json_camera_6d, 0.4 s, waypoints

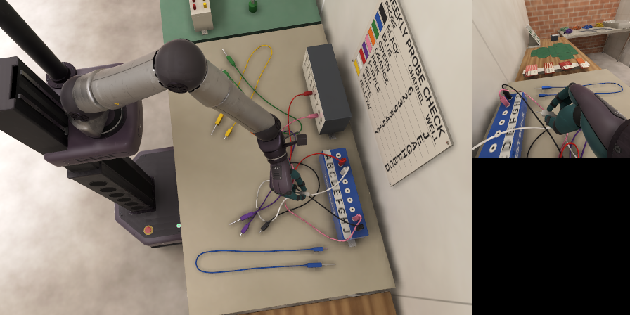R 198 103 1046, 66 40 63, -28 91 -30, 0, tips 13 37 124, 17 59 125, 6 45 63, -10 43 56, -22 42 52. Base. Camera 1168, -5 -33 -94
{"arm": {"position": [0.198, 0.103, 1.046], "rotation": [0.695, -0.025, -0.719, -0.275, 0.914, -0.298], "gripper": 0.000, "thumb": [0.013, 0.037, 0.124], "index": [0.017, 0.059, 0.125], "middle": [0.006, 0.045, 0.063], "ring": [-0.010, 0.043, 0.056], "little": [-0.022, 0.042, 0.052]}, "base": [0.000, 0.000, 0.000]}

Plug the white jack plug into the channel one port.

{"arm": {"position": [0.180, -0.028, 1.048], "rotation": [0.725, -0.247, -0.643, 0.031, 0.944, -0.328], "gripper": 0.000, "thumb": [0.017, 0.053, 0.118], "index": [0.019, 0.041, 0.118], "middle": [0.006, 0.045, 0.064], "ring": [-0.010, 0.042, 0.056], "little": [-0.021, 0.041, 0.052]}, "base": [0.000, 0.000, 0.000]}
